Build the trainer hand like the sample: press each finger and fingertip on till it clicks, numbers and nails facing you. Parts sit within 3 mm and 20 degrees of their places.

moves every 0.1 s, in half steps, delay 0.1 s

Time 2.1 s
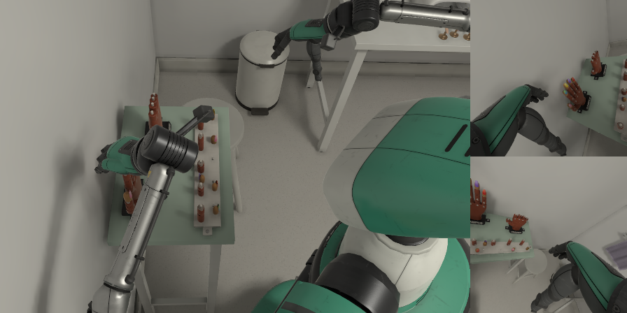C555 R549673442500600500420500561096t515488623i521606624m504606625r487607622l472604602e653630416 L467675362500600500580500440096t515512623i521394624m504394625r487393622l472396602e468660270

hold
R502492500e502510510 L502492500e501506506
R502476498e503518524 L502476500e503510516
R502456498500500502500e500516531 L502456500500500502500e507504521
R502448500e496508531 L502448498e509498523
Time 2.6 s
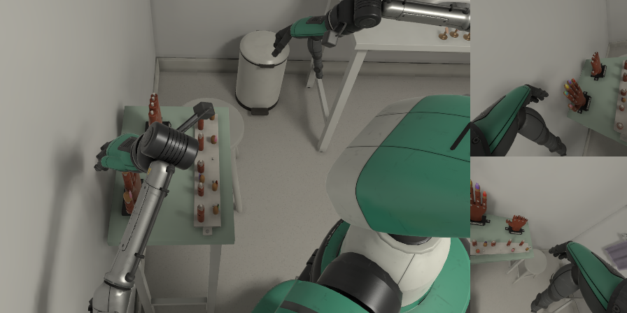C555 R549669441500600500420500561096t515488623i521606624m504606625r487607622l472604602e653632420 L467670362499600501580501440096t515512623i521394624m504394625r487393622l472396602e468661273

R500448500e492500528 L502450498e511496524
R498458500e490494522 L500460500e513496522
R498474502e494492518 L497476503500500498500e514500517
R498492502e495504513 Le512514516
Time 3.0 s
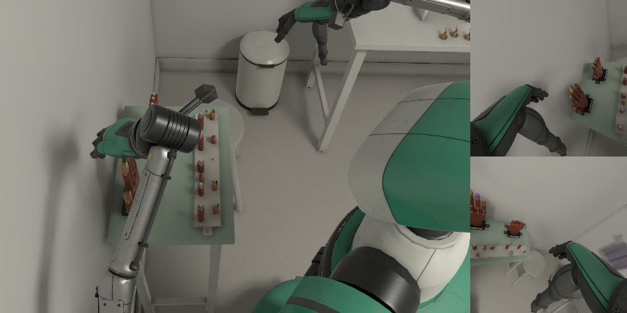C555 R549659442500600500420500561096t515488623i521606624m504606625r487607622l472604602e652632424 L467661362500600501580501440096t515512623i521394624m504394625r487393622l472396602e471661277

Re495508507
hold
hold
hold
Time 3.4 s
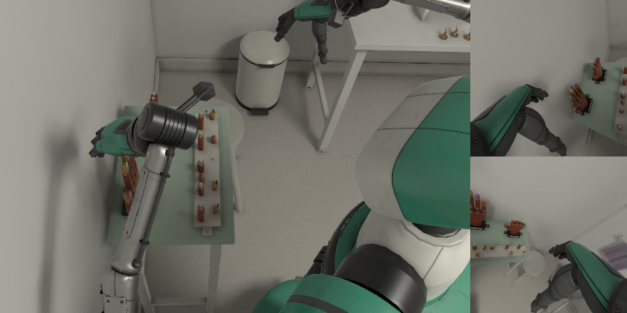C555 R549660442500600500420500561096t515488623i521606624m504606625r487607622l472604602e651633425 L467662362500600501580501440096t515512623i521394624m504394625r487393622l472396602e472662278

B500499501
B498496506
B495489515
B492481525
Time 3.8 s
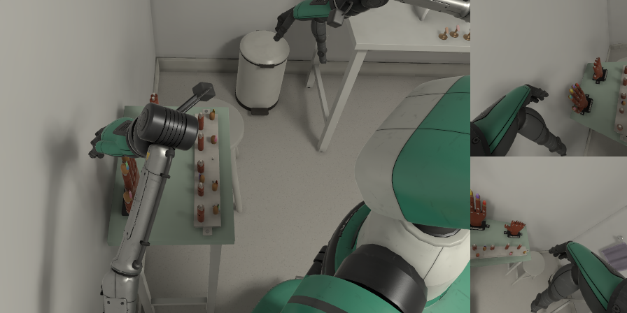C555 R547660442500600500419500558096t515488623i521606624m504606625r487607622l472604602e651633427 L468662360500600501581500442096t515512623i521394624m504394625r487393622l472396602e474662277

R507500503500500500500 B490474534
R507500505 B487468542
B485463549
B484458556
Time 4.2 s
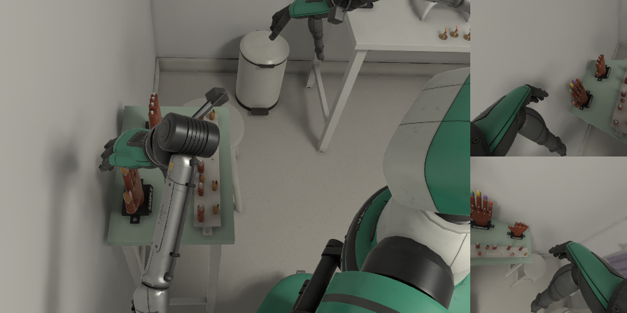C555 R546660444500600500413500550096t515488623i521606624m504606625r487607622l472604602e650632441 L475662354500600501587501451096t515512623i521394624m504394625r487393622l472396602e490662272

B483455560
L500500502 B482453563
B482452564
B482451565
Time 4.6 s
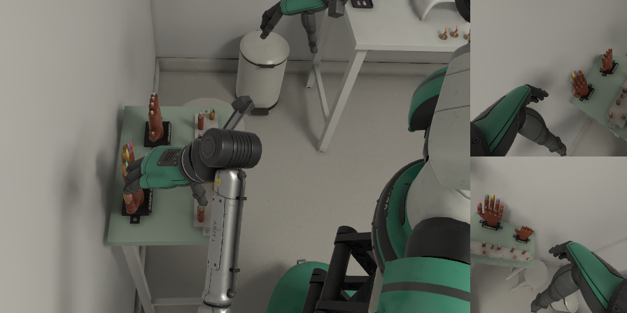C555 R541660447500600500406500534096t515488623i521606624m504606625r487607622l472604602e644632462 L487662346499600501594501467096t515512623i521394624m504394625r487393622l472396602e517662268

B482452563
B483455560
B484459555
B486464549
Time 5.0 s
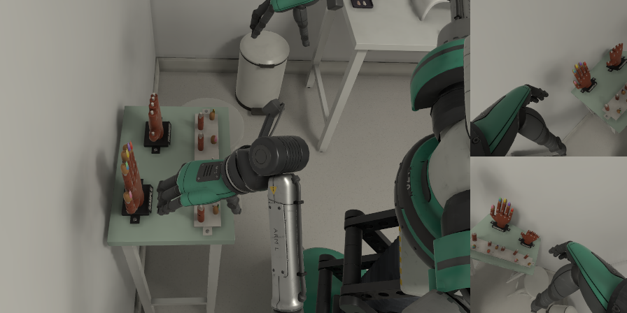C555 R536660450500600500401500517096t515488623i521606624m504606625r487607622l472604602e634632482 L500662341499600500599501483096t515512623i521394624m504394625r487393622l472396602e542662268

B488470541
B490476533
B492482524
B495489514
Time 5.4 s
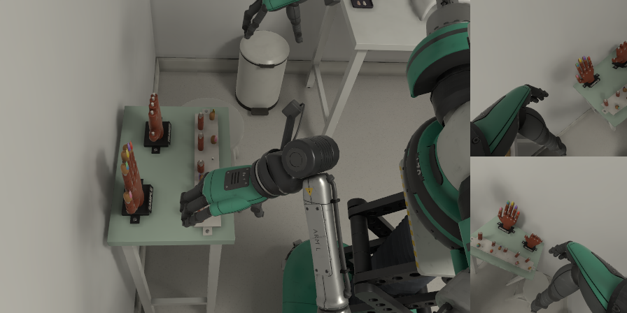C555 R533660450500600500400500507096t515488623i521606624m504606625r487607622l472604602e628632492 L508662339499600500600501493096t515512623i521394624m504394625r487393622l472396602e557662271

hold
hold
hold
hold
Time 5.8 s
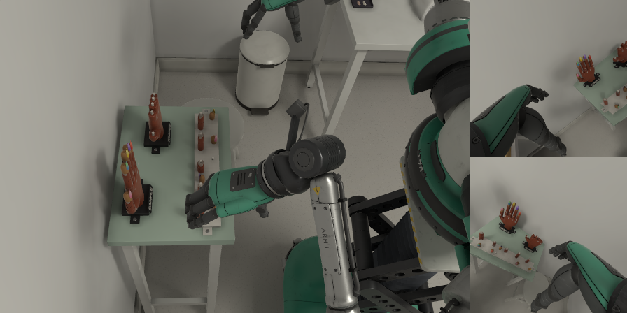C555 R532660450500600500400500506096t515488623i521606624m504606625r487607622l472604602e627632493 L508662338499600500600501494096t515512623i521394624m504394625r487393622l472396602e559662271

hold
hold
hold
Ri501500500r500495501
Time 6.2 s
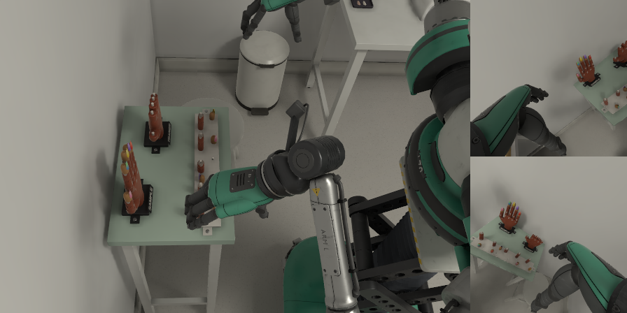C555 R533660450500600500400500506096t515488623i521606624m504606625r487607622l472604602e627632493 L509662338499600500600501494096t515512623i521394624m504394625r487393622l472396602e559662271

Rm501500500r500472499l501485506
Ri502500500m502500500r501440477l505454502
Rr502442452l507437477
Rr505468448l506454454
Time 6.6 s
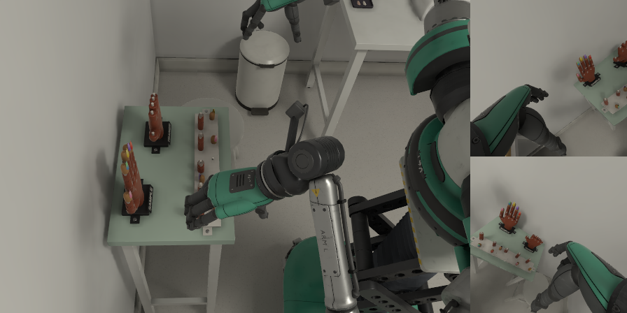C555 R532660450500600500400500506096t515488623i523605624m506606625r488547598l474556603e627632493 L508662338499600500600501494096t515512623i521394624m504394625r487393622l472396602e559662271

Rr502494469l504483458
Rr500500489l501499481
Rl500501494
R498506500t500504501i500493501m500496500r500500498l501501497 L501500494
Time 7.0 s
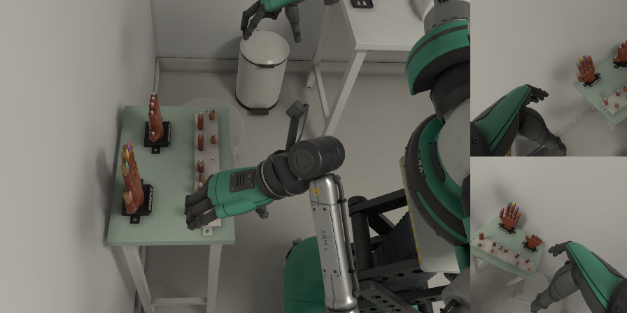C555 R532660450500600500400500506096t515488623i523606624m506606625r490540567l478538562e627632493 L509662338499600500600501494096t515512623i521394624m504394625r487393622l472396602e559662271

R491524506500498500500t500510501i500487501m500490500r500500499 L500500480e515488474
R482550512502496500500t500511501i501486501m500488500 L498500460e528480457
R471574518502496500500t500512500i501489500m500488500 L495498438
R465592520502494502500t500512500i500489500m500488500 L495498429
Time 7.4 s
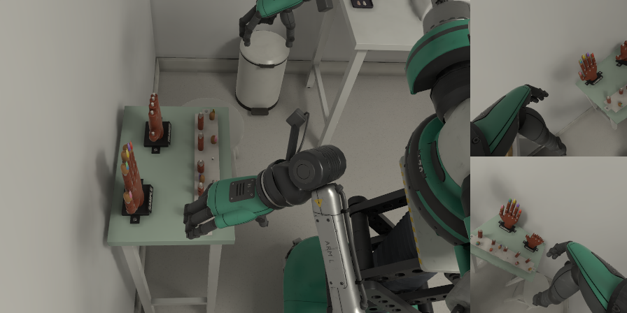C555 R528671453501600501400501504073t515502624i524588626m506592625r490540566l479539560e626636494 L508662329499600500600501494096t515512623i521394624m504394625r487393622l472396602e564660264

R464600522504494501500t500513500i500489500m500488500 L496500433
R462600524504494501500t500513500i500489500m501488500 L497500447
R462600524502494502500t500512500i500488500m501488500 L498500462
R462596524502494502500t500510500i500493500m500488500 L499500478
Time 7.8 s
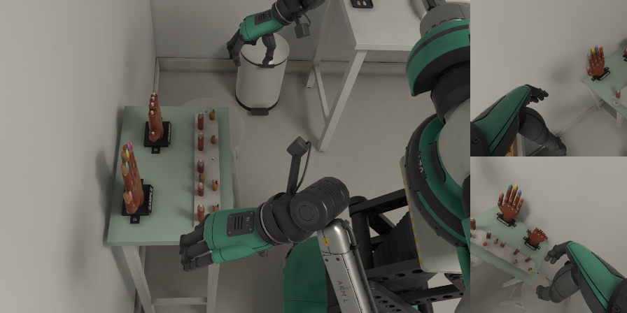C555 R521689458500600503400500500046t515516624i524575626m507578625r490540566l479539560e622646495 L507662319499600500600501494096t515512623i521394624m504394625r487393622l472396602e570660257

R468586521504496501500t500509500i500494500m500495500 L500500490
R473572518504496501500t500502500i500496500m500495500
R480552512t500503500i500497500m500497500
R488534509t500505499i500496499m500496499 L500498500
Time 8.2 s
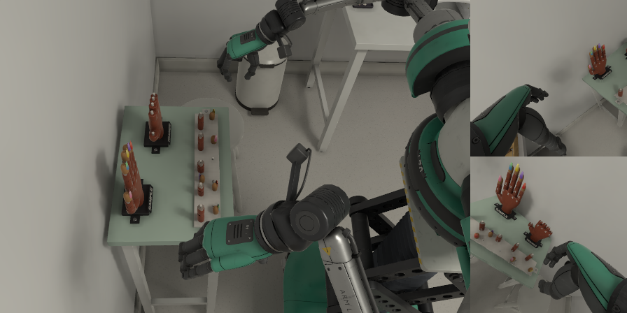C555 R516705462500600505400501497032t515522624i524569626m506570625r490540566l479539560e618659494 L507662318499600500600501494096t515512623i521394624m504394625r487393622l472396602e571660256

R493514504t500501500i500500499m500499500
R498504500t500501500i500501500
hold
R502498500500498500500
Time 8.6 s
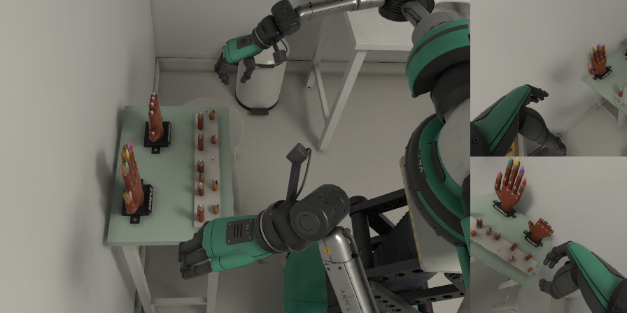C555 R515707462500600505400500497029t515525624i524569625m506569625r490540566l479539560e618661493 L507662318499600500600501494096t515512623i521394624m504394625r487393622l472396602e571660256

R500498500
hold
R500500500
R499502494
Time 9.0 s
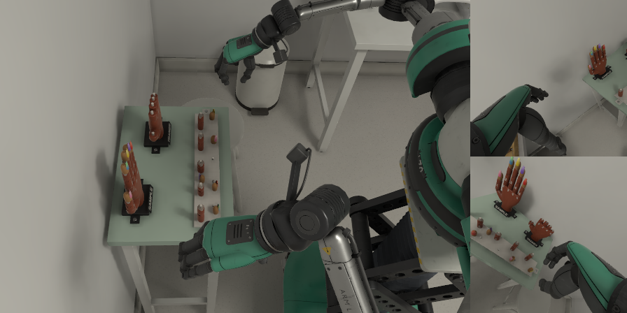C555 R515707462500600505400500496029t515525624i524569625m506569625r490540566l479539560e618661493 L507662318499600500600501494096t515512623i521394624m504394625r487393622l472396602e571660256

R491504477502498502500
R481512457502496502500
R470526437504492501500
R465540422506488501500
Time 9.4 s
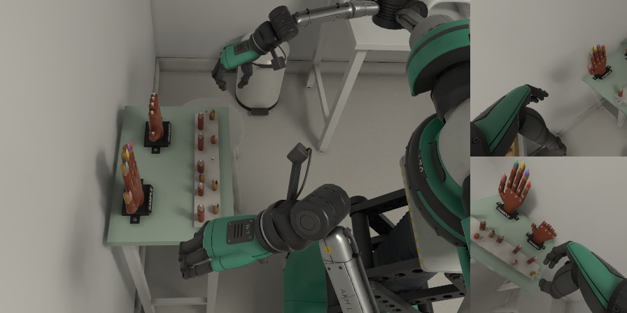C555 R512710455499600507400500493029t515525624i524569625m506569625r490540566l479539560e612671490 L507662318499600500600501494096t515512623i521394624m504394625r487393622l472396602e571660256

R461546414507486503500
R461548412507486503500
R463550412507486503500
R463550414509488502500
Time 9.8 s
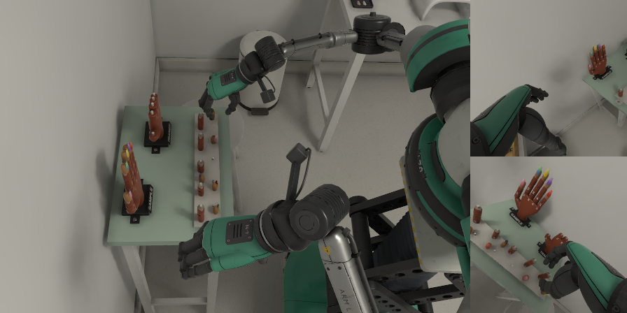C555 R503722435498599512402500482029t515525624i524569625m506569625r490540566l479539560e600685480 L507662318499600500600501494096t515512623i521394624m504394625r487393622l472396602e571660256

R464552418507488503500
R465550424507488503500
R472546434505488503500
R479540451504492501500
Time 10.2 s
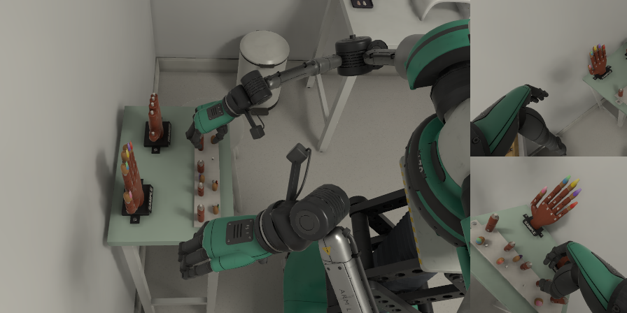C555 R496732421496599516403500474029t515525624i524569625m506569625r490540566l479539560e591693469 L507662318499600500600501494096t515512623i521394624m504394625r487393622l472396602e571660256

R490532473502496502500
R496524491
hold
R500504502
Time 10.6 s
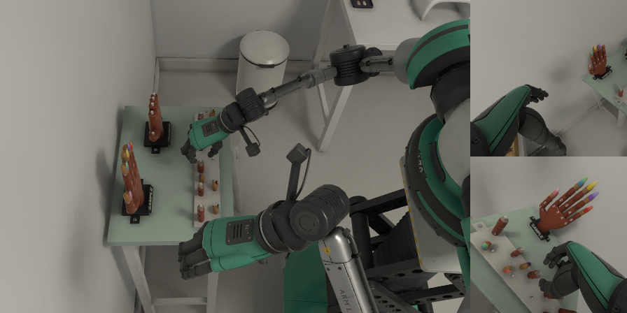C555 R495736419495598517404500474029t515525624i524569625m506569625r490540566l479539560e590695466 L507662318499600500600501494096t515512623i521394624m504394625r487393622l472396602e571660256

hold
hold
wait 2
R502516498500498500500t500501500i500498500m500498500
R502532498t500503499m500498499
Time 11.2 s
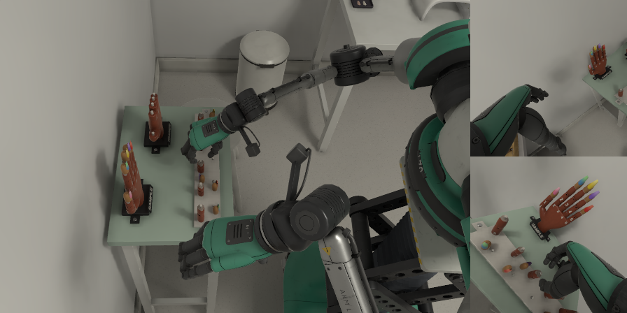C555 R495738419495598517404500473028t515525624i524568625m506568625r490540566l479539560e590695466 L507662318499600500600501494096t515512623i521394624m504394625r487393622l472396602e571660256

R502538498500498498500t501512497i499494499m500494498r500500498l500500498
R500530500t500503500i500498500m500498500r499500500l500499500
R500518502t501508498i499495499m500495499r500500498l500500499
Rt499494502i500502501m500502501r500500501l500500501
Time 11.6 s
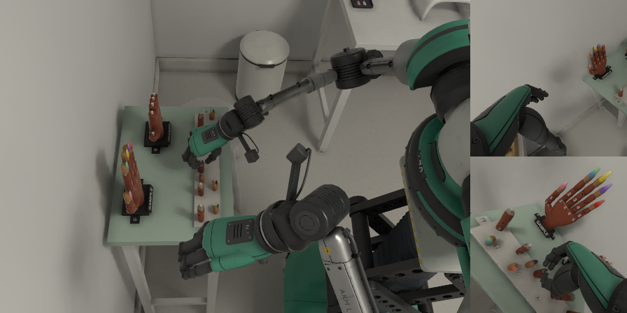C555 R495743419496599517404500472015t516533623i523563625m506564624r490540565l479539559e591697464 L507662318499600500600501494096t515512623i521394624m504394625r487393622l472396602e571660256

R500500500
hold
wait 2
R500500500t500506500i500493499m500495500
R500502502
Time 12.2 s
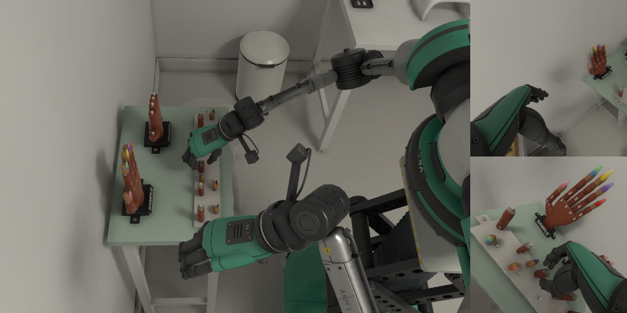C555 R495744419496599517404500472024t515527625i523566626m506566625r490540566l479539560e591697464 L507662318499600500600501494096t515512623i521394624m504394625r487393622l472396602e571660256

Rt500506500i500494500m500495500
Rt500505500i500496500m500495500
R500500500t500500499i500496500m499500500
Ri500495500
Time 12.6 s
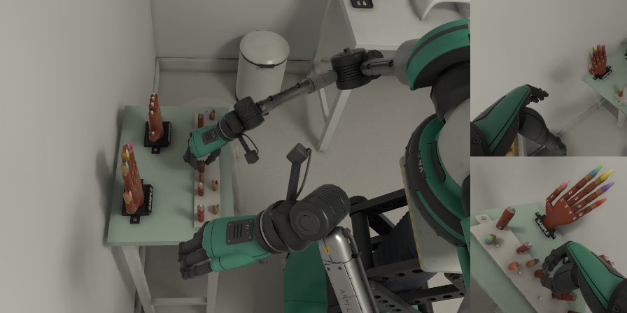C555 R495744419496599517404500472012t515532625i523558625m506562626r490540566l479539560e591697464 L507662318499600500600501494096t515512623i521394624m504394625r487393622l472396602e571660256

Rt500500499i500495500m500501499
Rt501505499i500499499m500497499
Rt501510498i499498498m500495498r500501498l500500498
R500496500m500495499r500500497l501500497
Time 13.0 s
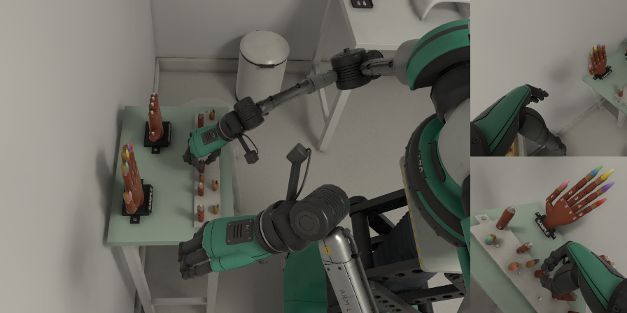C555 R495744419496599517404500472011t515533624i524556625m506562625r490540566l479539560e591697464 L507662318499600500600501494096t515512623i521394624m504394625r487393622l472396602e571660256

R498478500t501510498i499497499r500500497
R493458504500502502500t501510497i499495498m500494498r500500497l501501497
R470440514500506502500t501511497m500493497r500500497
R446432524500512500500r500500497l500500498
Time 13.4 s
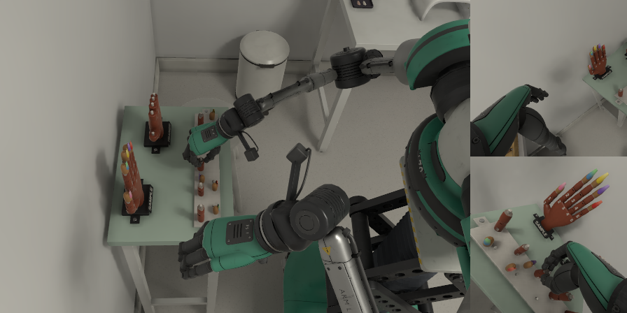C555 R494739419495598517404500473009t515535624i523556625m506562626r490540562l479540556e589695465 L507662318499600500600501494096t515512623i521394624m504394625r487393622l472396602e571660256

R425432532500514500500r500500497l500500498
R417440534502516500500l500500498
R414444537502516500500r500501497l500501498
R416446536500514500500t500512496i499495498m500492497l500501498
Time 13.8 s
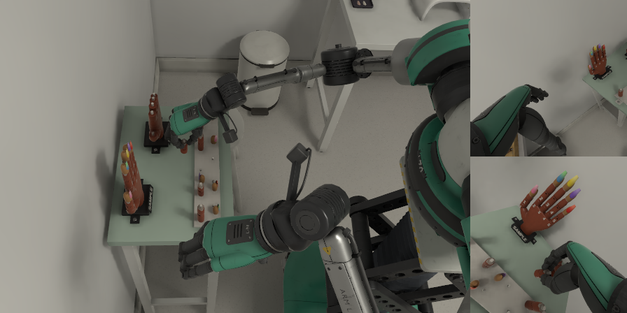C555 R479726426497598517401500483009t515534624i523556625m506562625r490540559l479540553e577689459 L507662318499600500600501494096t515512623i521394624m504394625r487393622l472396602e571660256

R425454532500512502500t501514495i499494498
R438466527502510502500t501516495i499493498m499491496r499501499l500501499
R457486519502508502500m499490496
R474500512r500501499
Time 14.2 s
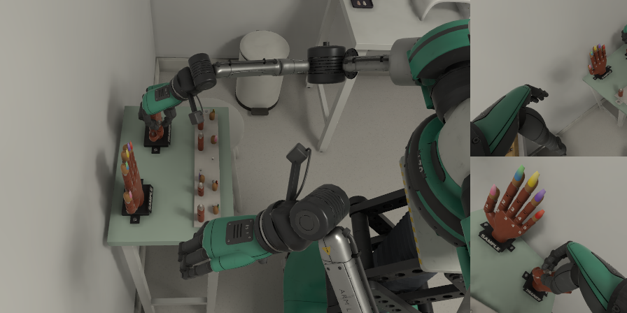C555 R465718432499598518400501491008t515535624i524555625m506562625r490541557l478541551e568683452 L507662318499600500600501494096t515512623i521394624m504394625r487393622l472396602e571660256

R489506504500502502500i499495498r500502499
Rt500510497i499498499m500492497
hold
Rm500492496
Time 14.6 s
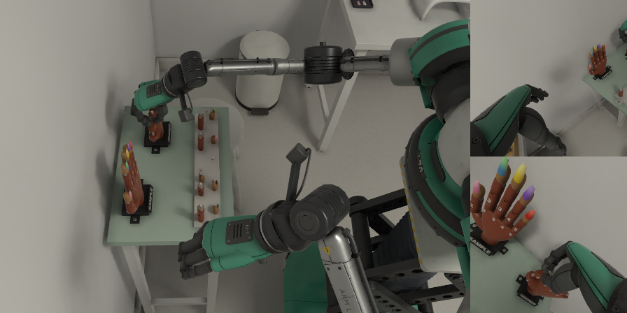C555 R463718433499598518400500493008t515535624i524555625m506562626r490543556l478542551e567682451 L507662318499600500600501494096t515512623i521394624m504394625r487393622l472396602e571660256

hold
hold
R502504498502500500500
R503508493506500499500
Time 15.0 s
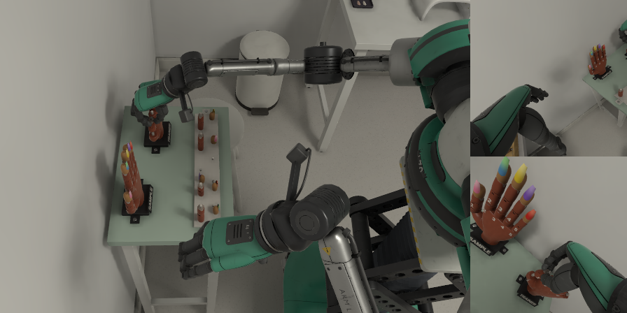C555 R463719433499598518400500493008t515535624i523555625m506562625r490543556l478542551e567682451 L507662318499600500600501494096t515512623i521394624m504394625r487393622l472396602e571660256

R503514493
R501514496
R500514500
R500512500
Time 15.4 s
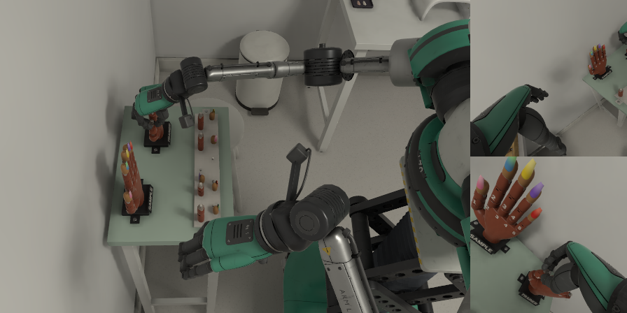C555 R463721432499598521400501493008t515535624i523555625m506562625r490543556l478542551e567683450 L507662318499600500600501494096t515512623i521394624m504394625r487393622l472396602e571660256

R500508502
R500506500
R500502500
hold
